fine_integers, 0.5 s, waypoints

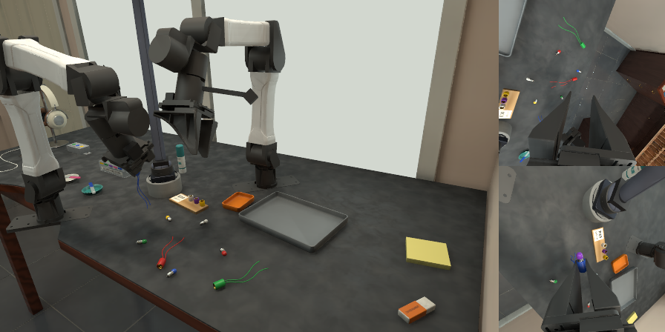R 153 -59 136, -30 30 -90, -50 75 42, 13. L 323 91 227, 39 -27 -88, 68 -56 47, 36. Camera 947 42 444, -90 21 -38, 25 97 -5
15268,-5913,13645,8595,-27496,-5762,1302,32284,9143,22700,24294,11649,3303,3600

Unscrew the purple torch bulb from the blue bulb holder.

15271,-5918,13641,8591,-27496,-5763,301,32256,9153,22683,24291,11656,3300,3600
